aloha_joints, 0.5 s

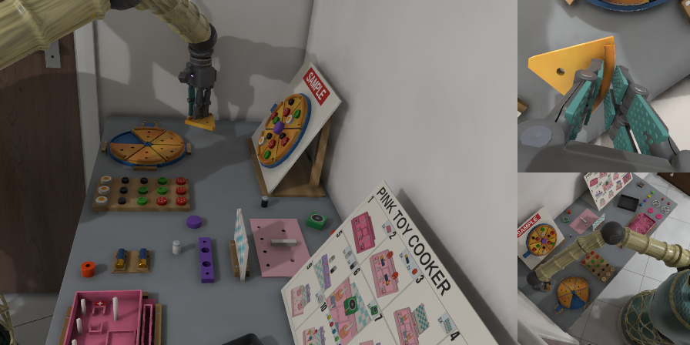R joints 118 -7 40 67 -38 -61 38, 852 169 75, 1 -1 -100, -16 99 -1, 14. Torso joints 529. Camera 280 -1102 683, 47 73 -50, 87 -48 11
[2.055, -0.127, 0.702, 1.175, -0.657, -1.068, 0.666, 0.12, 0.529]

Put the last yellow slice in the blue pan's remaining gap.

[2.194, -0.092, 0.758, 1.527, -0.720, -0.934, 0.605, 0.08, 0.529]
